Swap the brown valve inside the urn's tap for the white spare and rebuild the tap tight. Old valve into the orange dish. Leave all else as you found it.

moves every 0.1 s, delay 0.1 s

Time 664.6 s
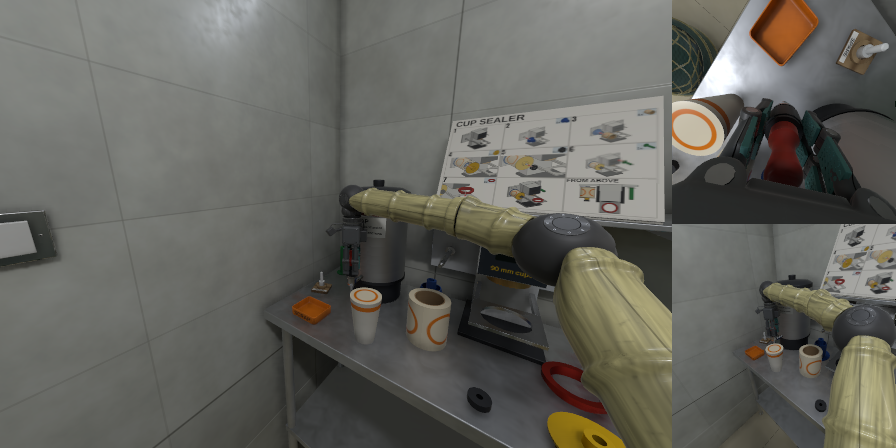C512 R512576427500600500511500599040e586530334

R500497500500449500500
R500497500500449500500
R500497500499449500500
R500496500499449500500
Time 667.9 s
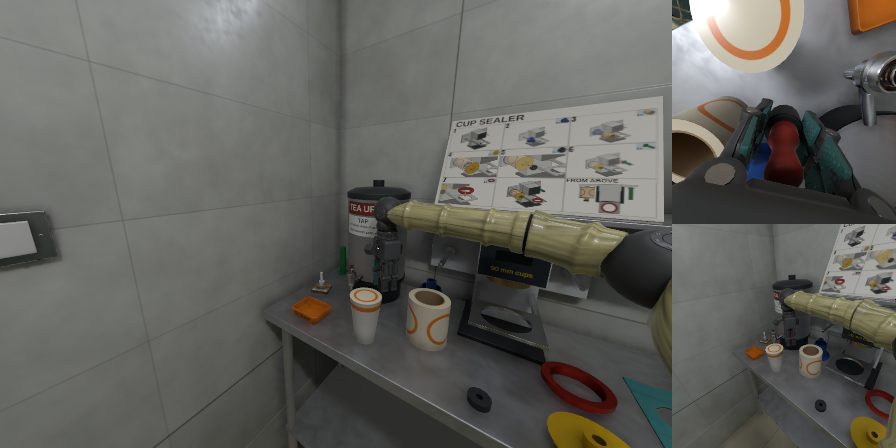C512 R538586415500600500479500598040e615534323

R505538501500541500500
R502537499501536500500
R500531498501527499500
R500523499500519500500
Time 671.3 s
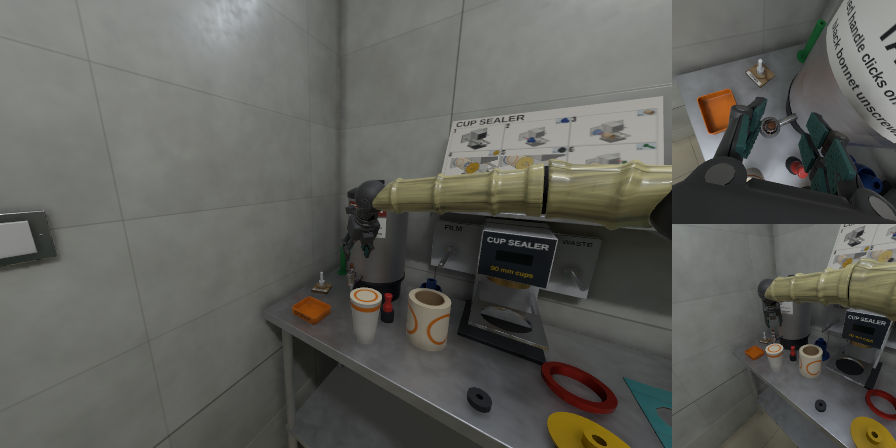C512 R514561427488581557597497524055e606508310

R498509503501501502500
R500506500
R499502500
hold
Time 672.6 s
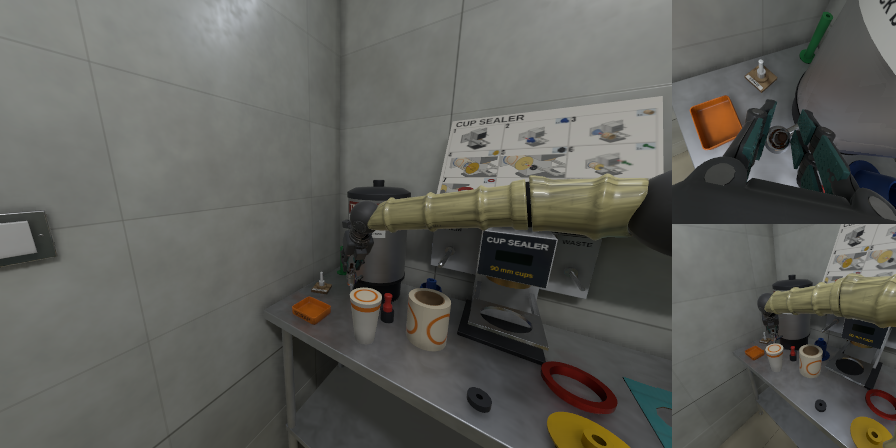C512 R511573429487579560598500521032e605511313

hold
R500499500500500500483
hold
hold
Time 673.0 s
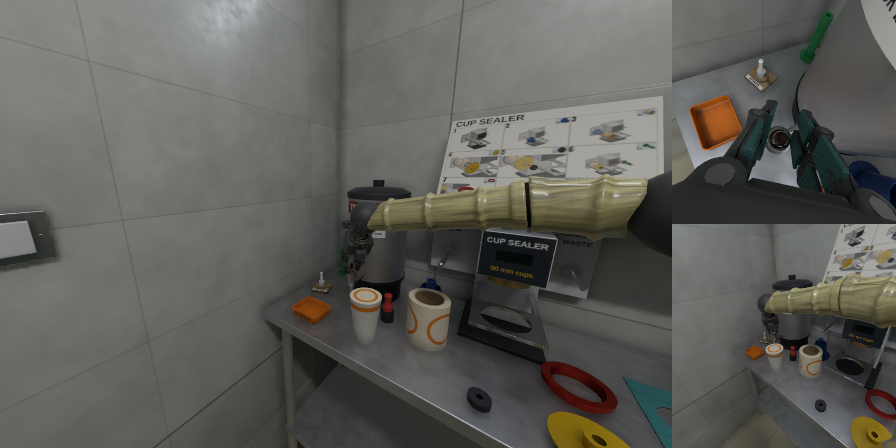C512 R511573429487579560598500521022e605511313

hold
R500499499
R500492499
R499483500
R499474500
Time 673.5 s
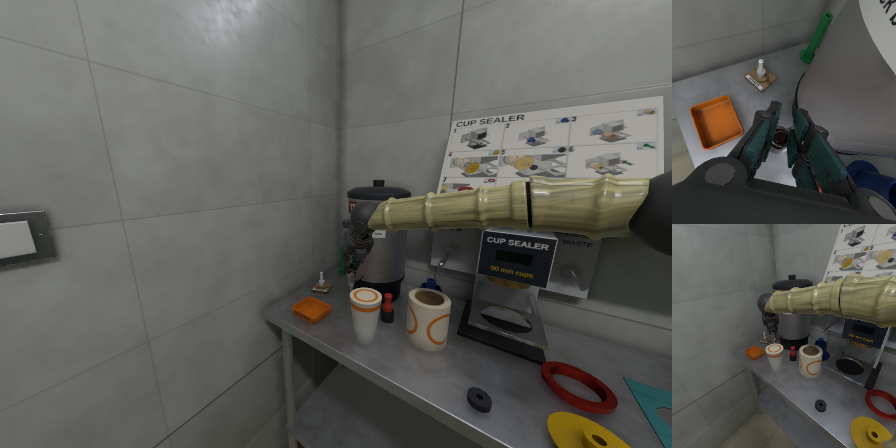C512 R511572429487579560598500521019e605511313

R499469501
R495471505500501500500
R488480511
R478493523500502499500
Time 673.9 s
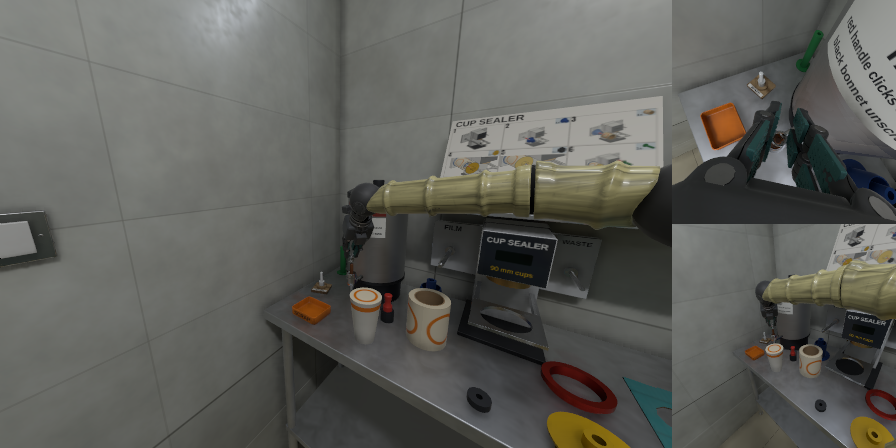C512 R510560430487579560598500520019e603508312

R469503532501503499500
R464511536501503500500
R465516535501503500500
R468521533501503500500
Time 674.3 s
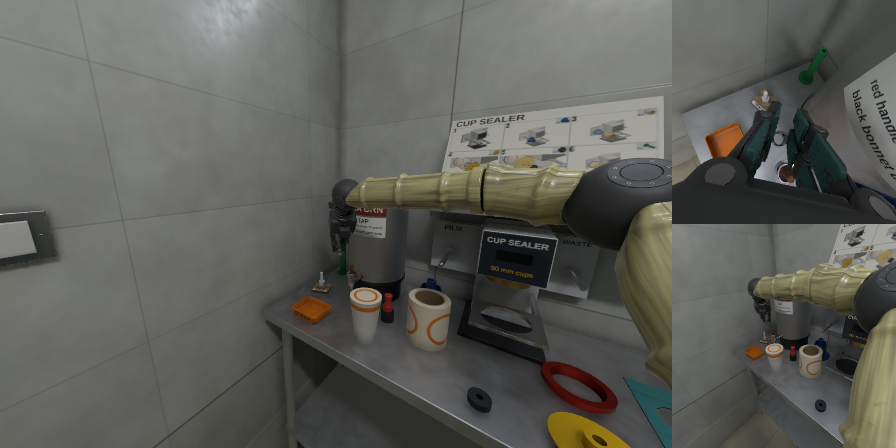C512 R499560442490580560599500517019e588511321

R469525532501503500500
R472529529
R477533524501502500500
R485533516502502500500
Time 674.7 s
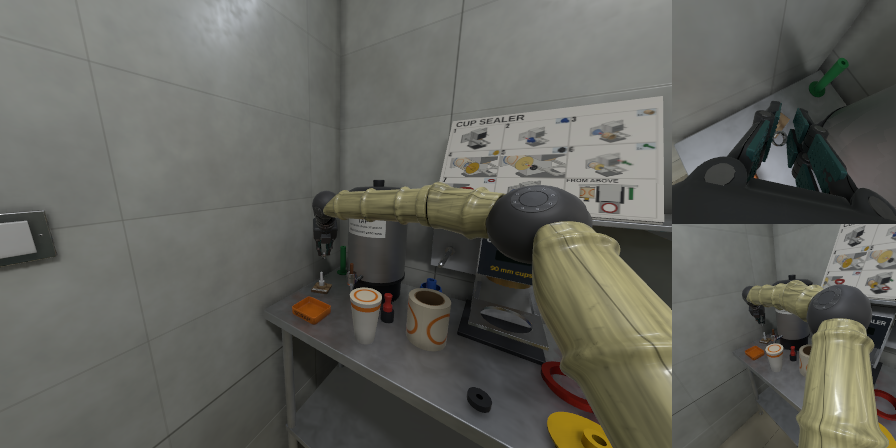C512 R485570456492580560599500513019e570520332

R492529508502502500500
R497522502
R500516500
R500510500
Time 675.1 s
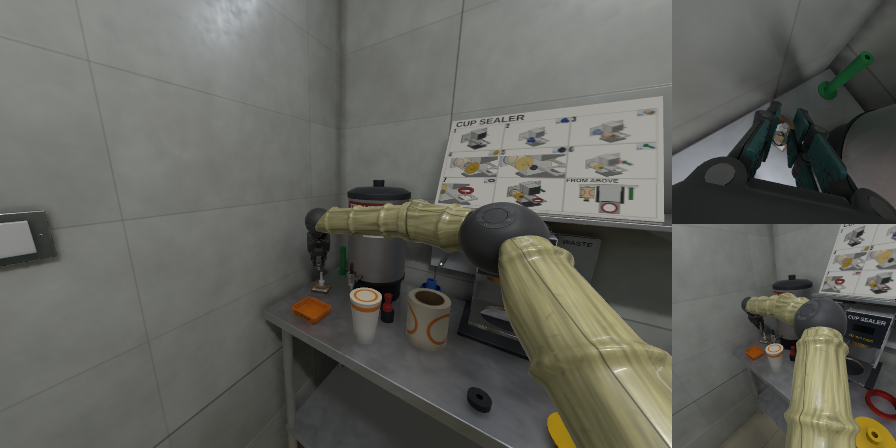C512 R481583460494579562599499510019e564526336

hold
hold
hold
hold
R502501510
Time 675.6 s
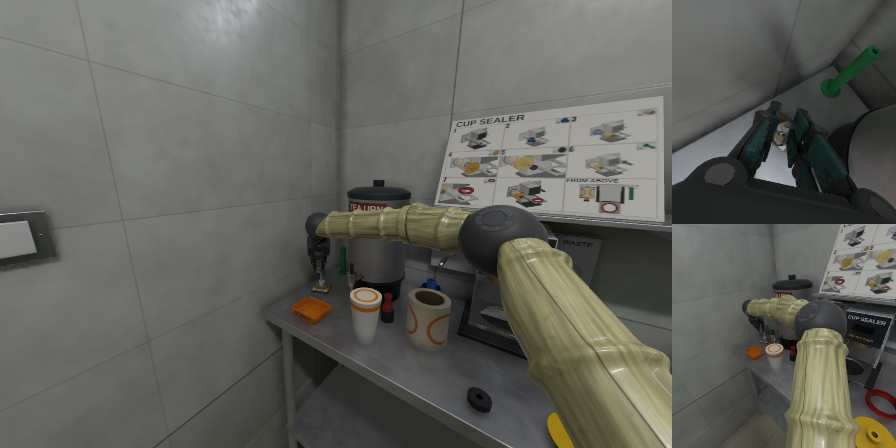C512 R481585460494579562599499511019e564527336

R505502519
R505506519
R503508513
R502504506
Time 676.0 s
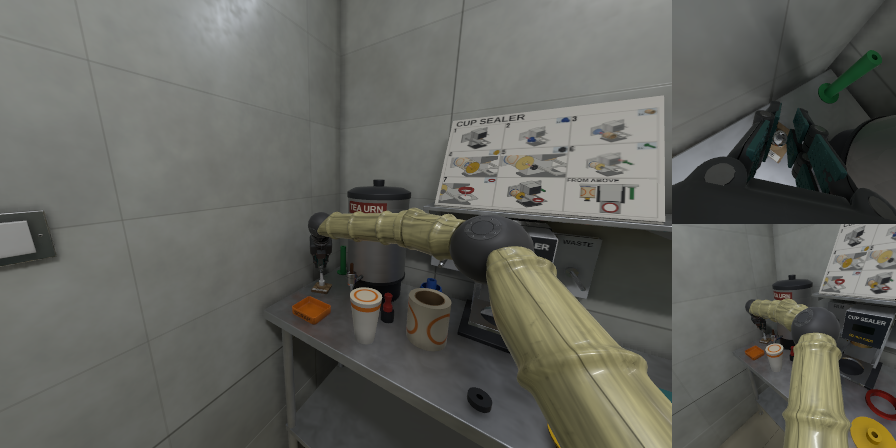C512 R483587467494579561599500511019e562531339

R501501502500500500500
hold
hold
R500501499
R500503499
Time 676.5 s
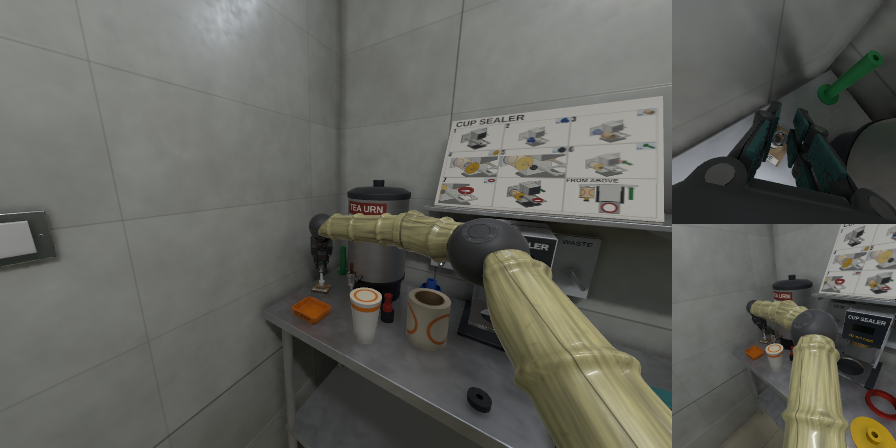C512 R483588468494579561599500511019e562533339

R500505500
R500506500
R499505500
R500505500
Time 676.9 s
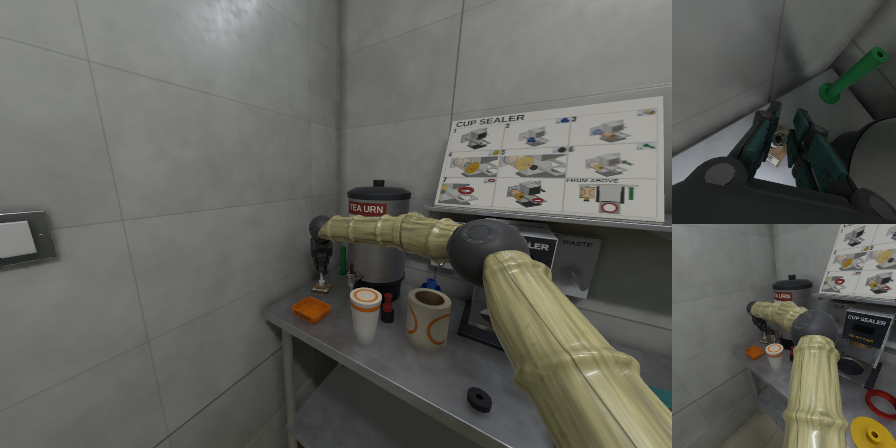C512 R483590468494579561599500511019e562533340

R500505500
R500505500
R500505500
R500505500
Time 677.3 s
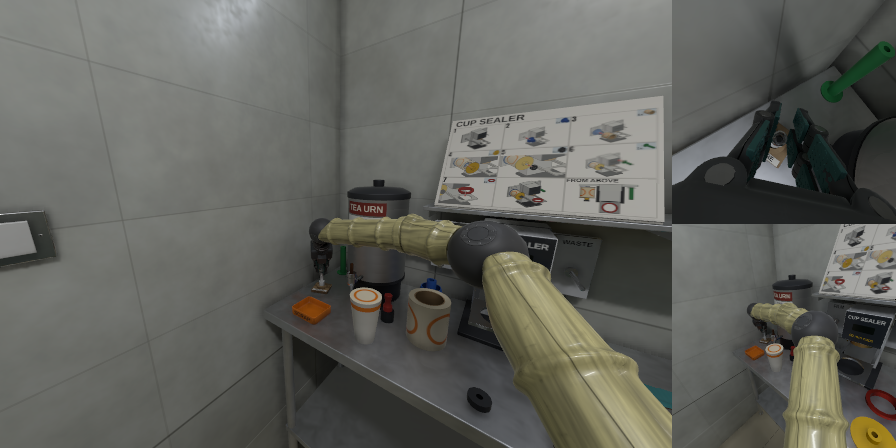C512 R483592468494579561599500511019e562534340

R500505500
R500505499
R500505499
R500505500
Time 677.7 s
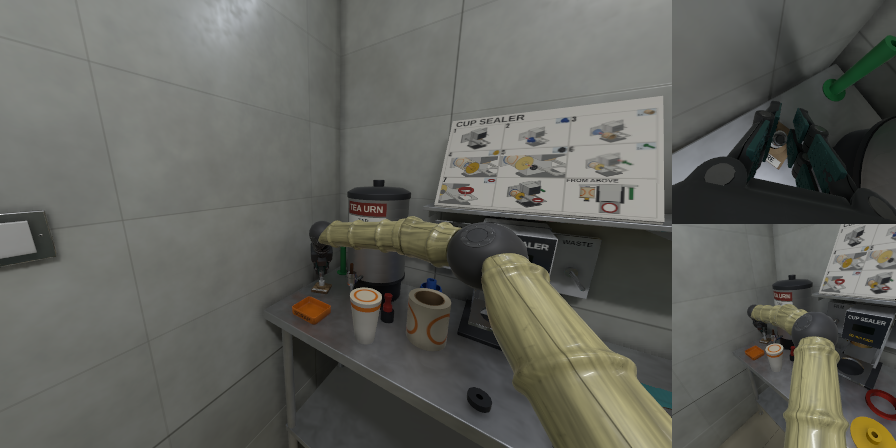C512 R483594468494579561599500511019e562535340

R500506500
R500506500
R500505499
R500505499
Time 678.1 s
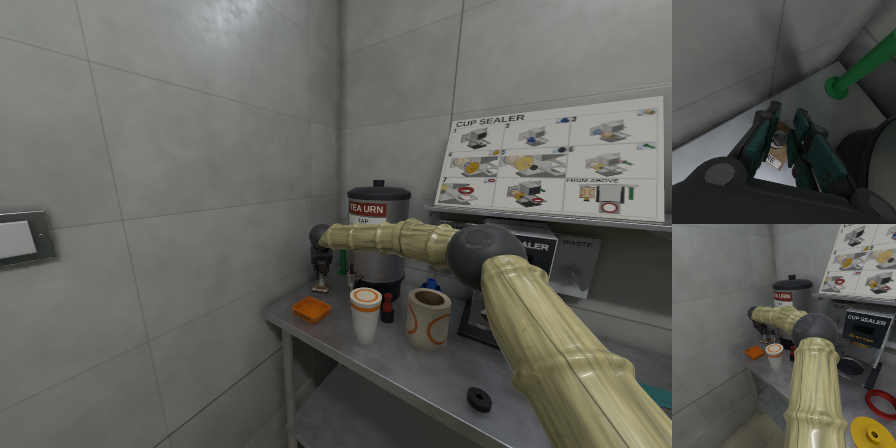C512 R483597468494579561599500511019e562536341

R500505500
R500505500
R499505500
R500500500
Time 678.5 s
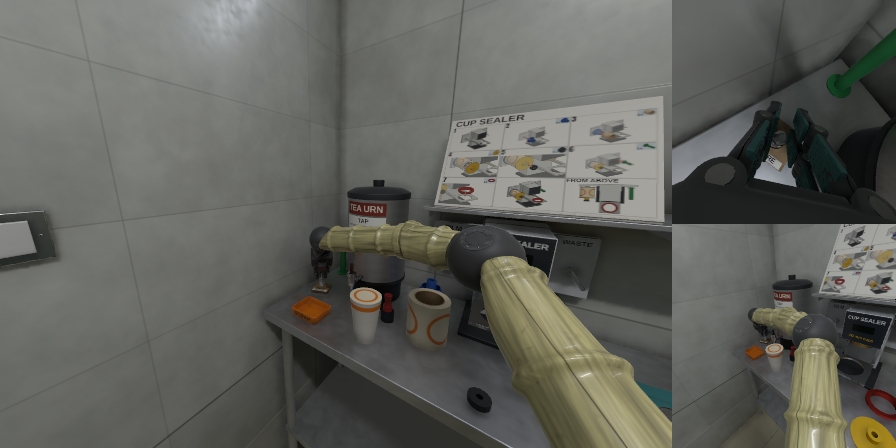C512 R483599468494579561599500511019e563536341

hold
hold
hold
hold
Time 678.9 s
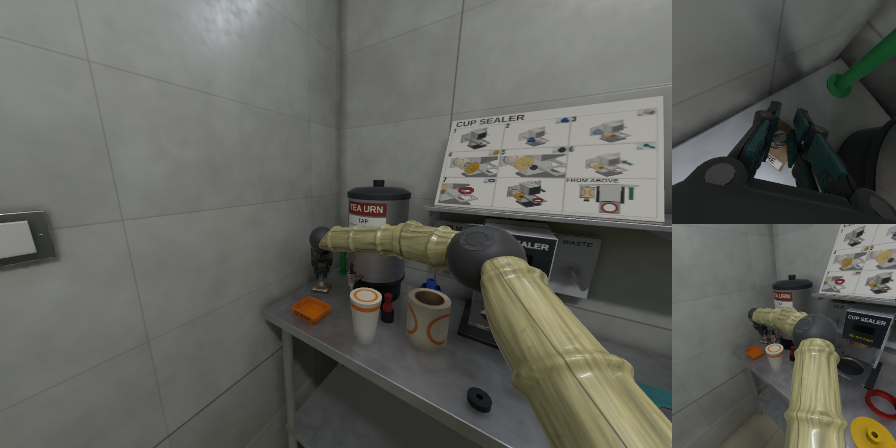C512 R483599468494579561599500511019e563536341

hold
R499500500500500500519
hold
hold
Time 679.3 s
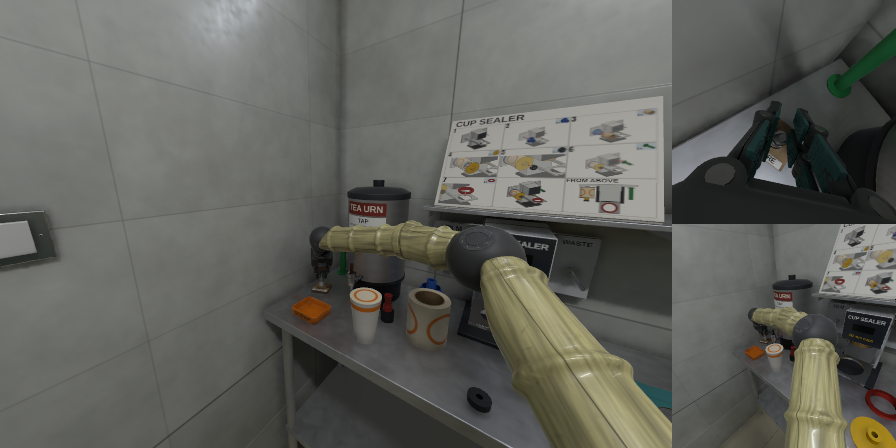C512 R483599468494579561599500511024e562536341

hold
R500496500
R500486500
R500473498
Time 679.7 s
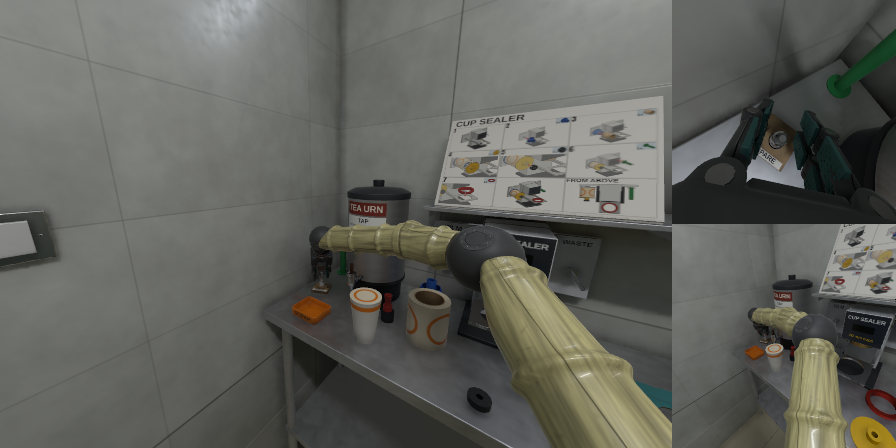C512 R483598468494579561599500511039e562536341

R501463492500499500500
R502458485
R506459477499498500500
R509461471499498500500
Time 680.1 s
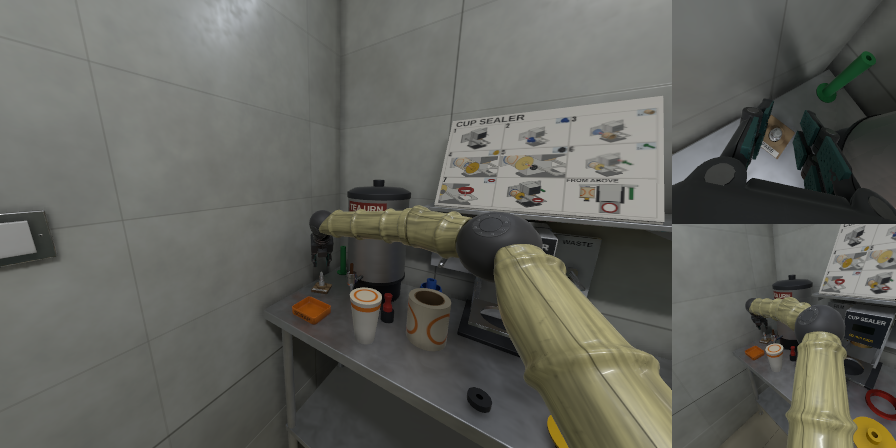C512 R484582463493579561599500512039e564530338

R514465469499498500500
R518468467499497500500
R521472466499497500500
R524474465499498500500
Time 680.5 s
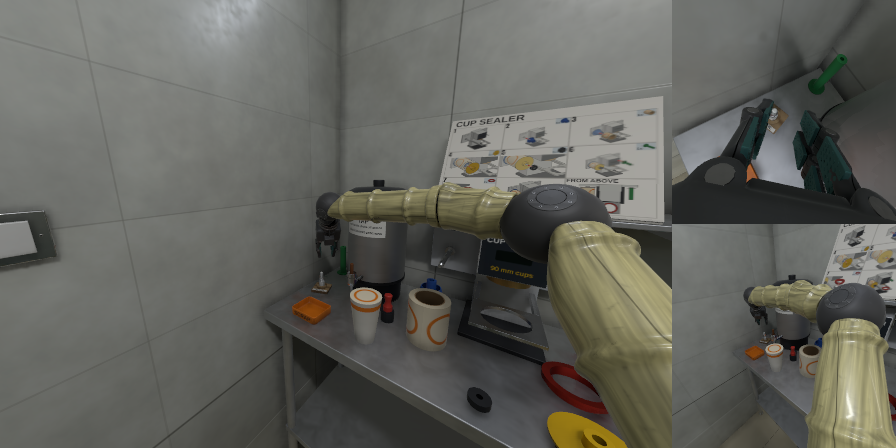C512 R490567450491579560599500515039e576518329

R526477464499498500500
R529481465498497500500
R531487469
R530494475
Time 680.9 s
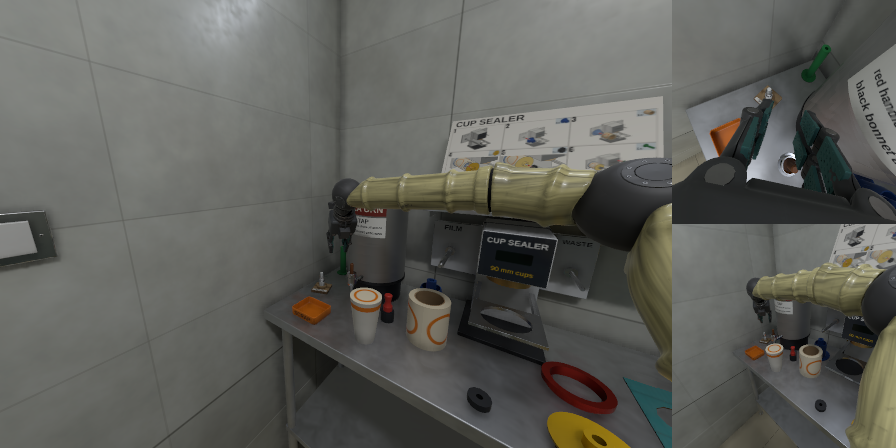C512 R502558435489580559598500519039e592510319

R524505485499499500500
R516512494
R508516499499499500500
R502513500
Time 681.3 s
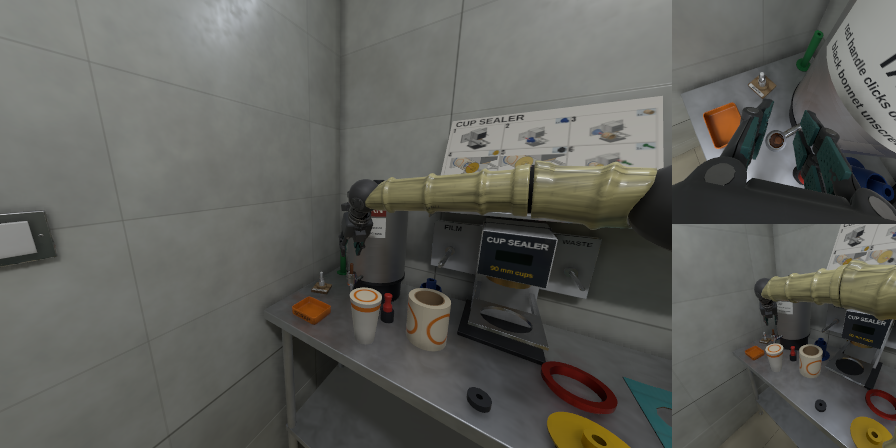C512 R511560429488580559598500520039e604509312

R500508499
hold
hold
hold
hold
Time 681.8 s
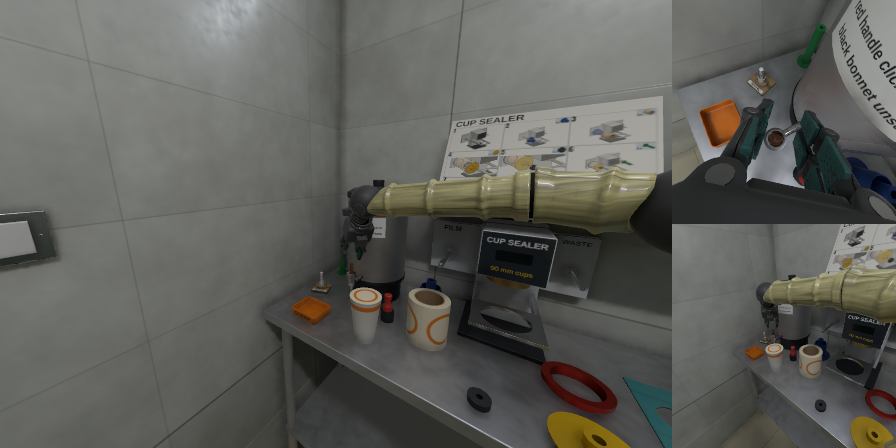C512 R511563429487580558598500520039e605510313

R499502500500500500488
R499510500
R500518500
R501519500
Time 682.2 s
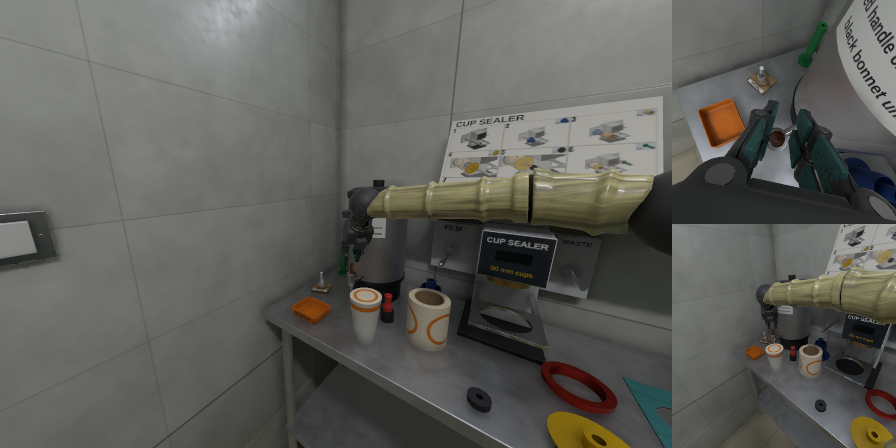C512 R511566429487580558598500520027e605511313

R501516500
R500509500
hold
hold
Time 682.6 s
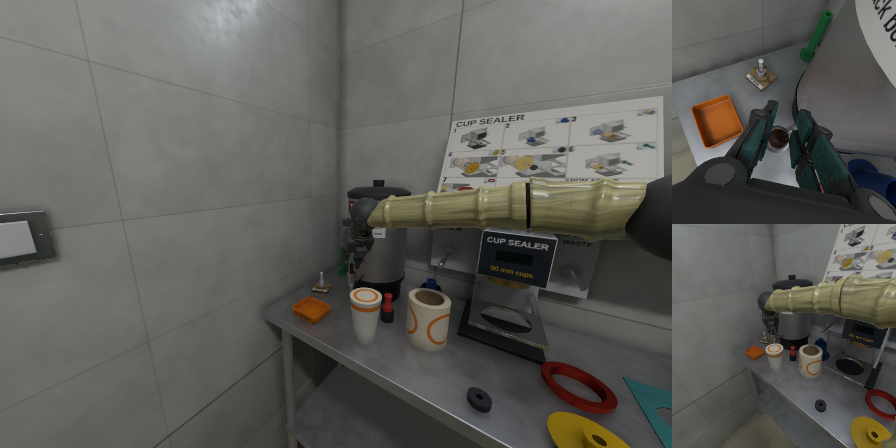C512 R511572429487580558598500520027e606513314

hold
hold
R500500500500500500481
hold
hold
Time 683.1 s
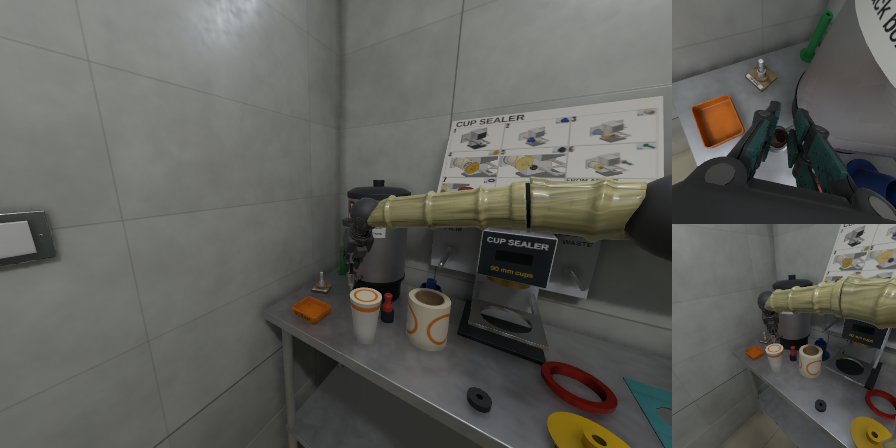C512 R511572429487580558598501520012e606513314

hold
R499498499
R499492499500500500496
R500484500500500500504
R500477500
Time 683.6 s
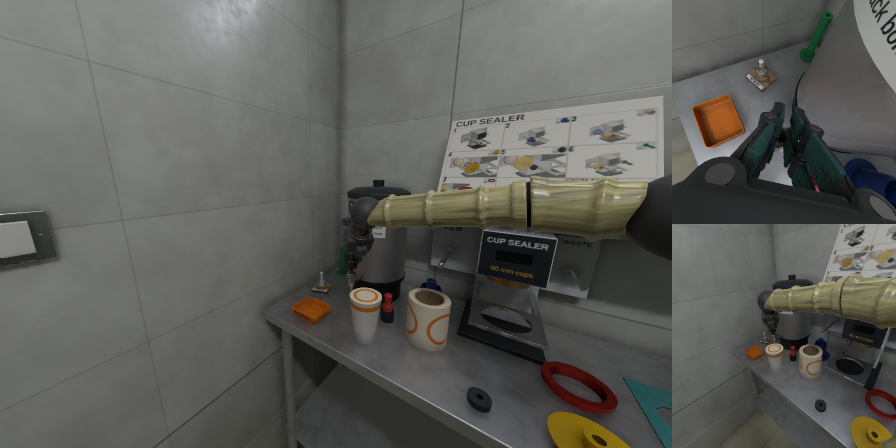C512 R511570429487580558598501520011e606512314

R498474500
R491478499
R484485499500499499500
R482496498500498499500
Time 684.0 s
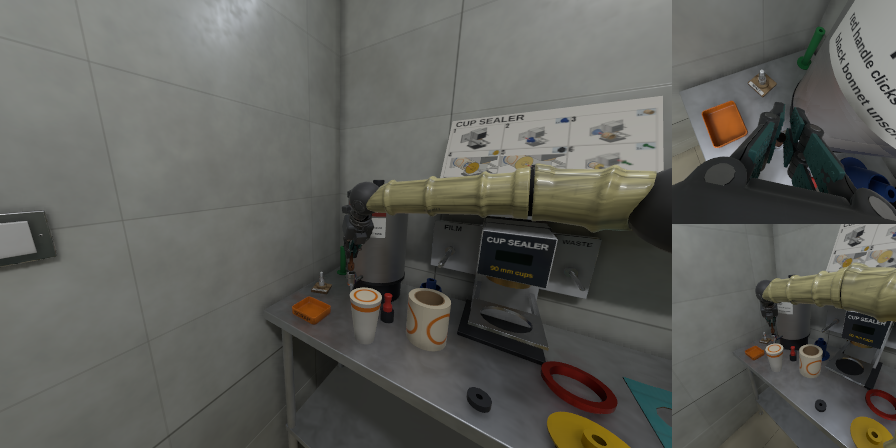C512 R510560429487580558598501521011e604510313

R484502499
R491502499
hold
hold
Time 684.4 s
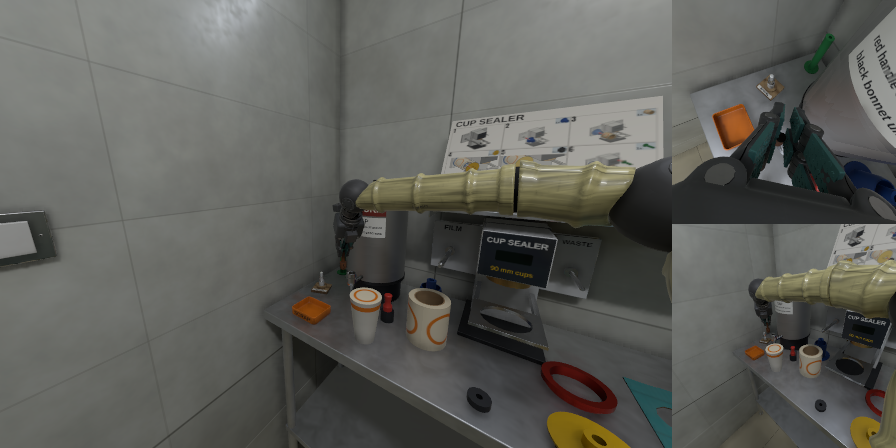C512 R504560428487580558598500522011e600509314

R500500500
R498501500500499500500
R491504499
R482509498500498500500
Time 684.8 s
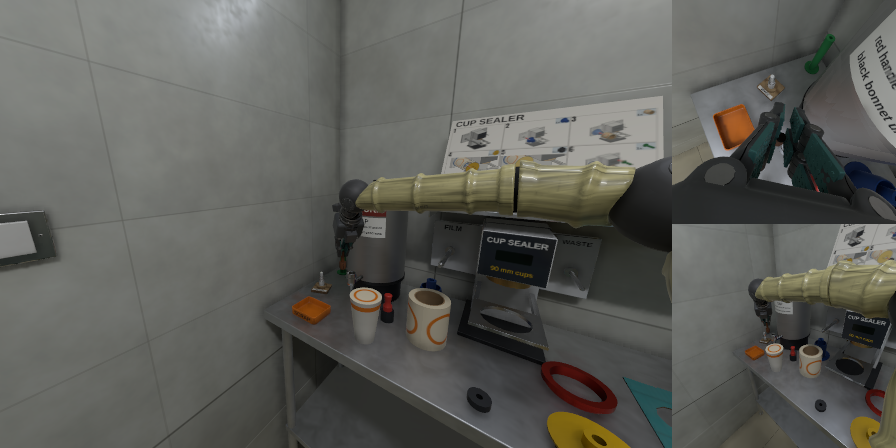C512 R503560428486580558597500523011e600509314

R472516497500497500500
R465522497500496500500
R463527497500495500500
R464532496500495500500
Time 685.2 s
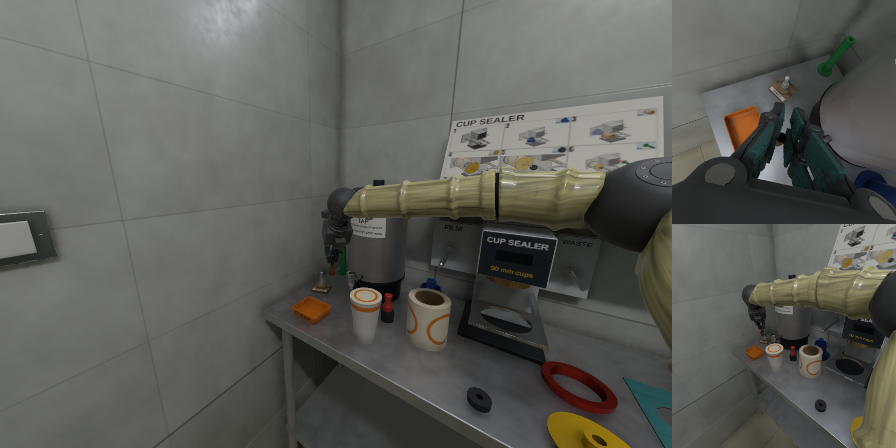C512 R493566428484580557596500527011e594510318

R468536496500495501500
R472538497500495501500
R481539498
R488538499500497500500
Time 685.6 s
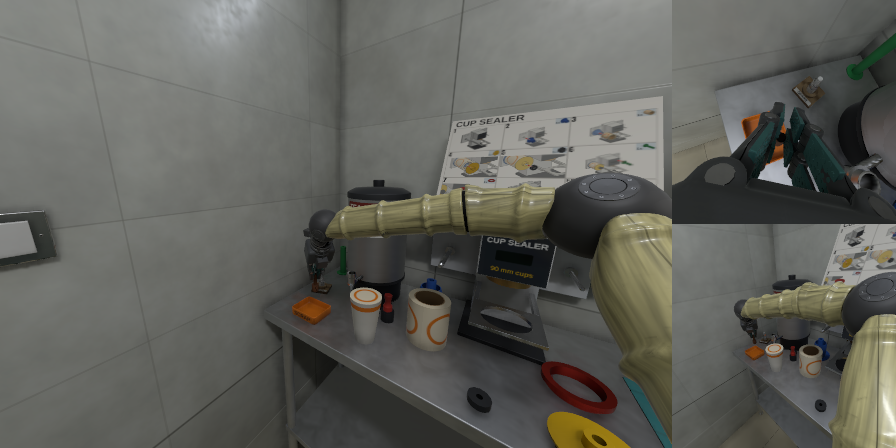C512 R479581426480580556594500534011e586515325

R495532499
R499526499e497505504
R500519499
R499512499
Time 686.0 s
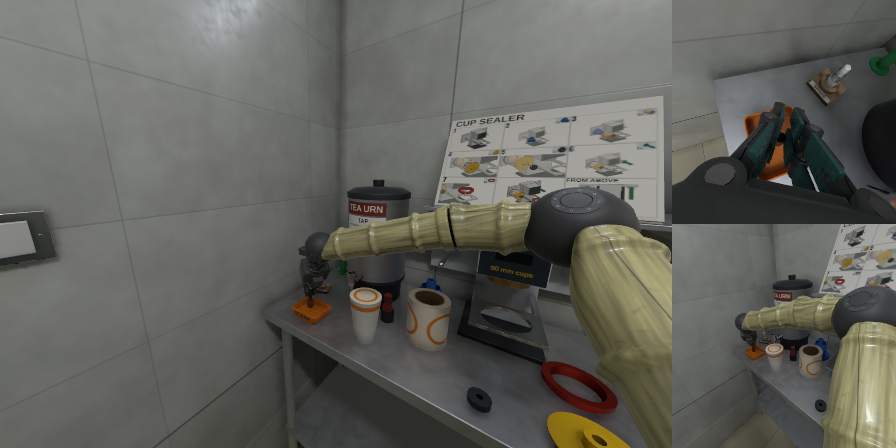C512 R475596426478580555593500536011e584519328

R500507500
hold
R500500500
hold
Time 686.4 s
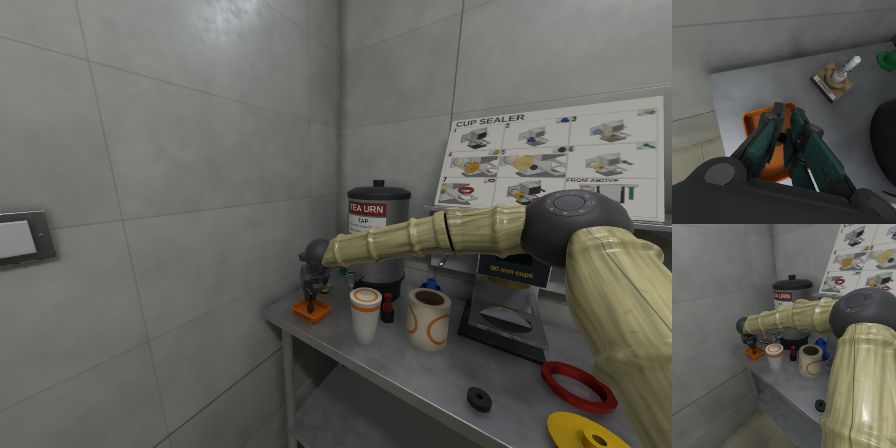C512 R475599426478580555593500536011e583520329

hold
R500500500500500500523
hold
hold
hold
